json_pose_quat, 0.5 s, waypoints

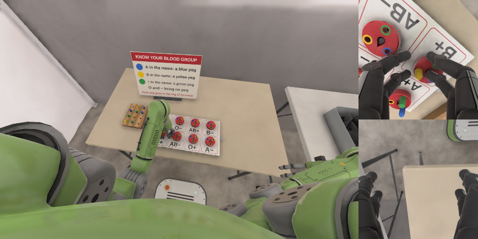R 270 -527 110, 0 0 -100, 1 100 0, 126, tips 18 -74 147, 18 74 147, -18 74 147, -18 -74 147. L 398 146 48, 0 0 -100, -58 82 0, 23, tips 18 20 146, 18 -20 147, -18 -20 147, -18 21 146. Base. Camera 97 10 767, 49 8 -87, 16 -99 0
{"right": {"position": [0.270, -0.527, 0.110], "rotation": [0.000, -0.003, -1.000, -0.002], "gripper": 0.126, "thumb": [0.018, -0.074, 0.147], "index": [0.018, 0.074, 0.147], "middle": [-0.018, 0.074, 0.147], "ring": [-0.018, -0.074, 0.147]}, "left": {"position": [0.398, 0.146, 0.048], "rotation": [0.001, 0.303, -0.953, 0.000], "gripper": 0.023, "thumb": [0.018, 0.020, 0.146], "index": [0.018, -0.020, 0.147], "middle": [-0.018, -0.020, 0.147], "ring": [-0.018, 0.021, 0.146]}, "base": [0.000, 0.000, 0.000]}

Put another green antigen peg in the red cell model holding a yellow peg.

{"left": {"position": [0.407, 0.156, 0.081], "gripper": 0.024, "thumb": [0.018, 0.019, 0.147], "ring": [-0.018, 0.020, 0.146]}}
